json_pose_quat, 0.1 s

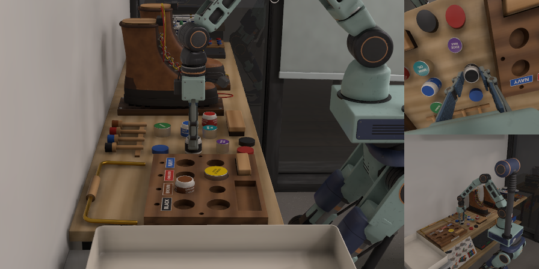R 513 92 46, 0 0 -100, 1 100 0, 44. Base. Camera 537 1696 687, -3 -93 -37, -100 3 1
{"arm": {"position": [0.513, 0.092, 0.046], "rotation": [0.002, -0.007, -1.000, 0.000], "gripper": 0.044}, "base": [0.000, 0.000, 0.000]}

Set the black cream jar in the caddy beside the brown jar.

{"arm": {"position": [0.515, 0.100, 0.076], "rotation": [0.001, -0.007, -1.000, 0.000], "gripper": 0.037}}
